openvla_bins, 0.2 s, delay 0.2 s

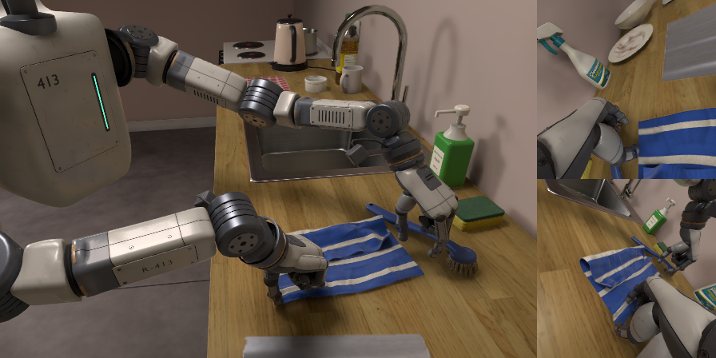R 36 180 613, 3 86 50, 77 -34 54, 22, tips 15 21 124, 15 72 125, 6 43 74, -10 40 66, -22 39 60. L 261 111 659, 2 86 51, -64 -38 67, 25, tips 15 -19 124, 15 -75 126, 7 -44 75, -10 -40 66, -22 -39 60. Camera 484, -3 -86 -51

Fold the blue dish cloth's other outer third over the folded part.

128 128 128 128 128 128 59 128 128 128 128 128 128 128 128 128 128 128 128 128 128 128 127 129 126 128 128 128 66 128 128 128 128 128 128 128 128 128 128 128 128 128 128 128
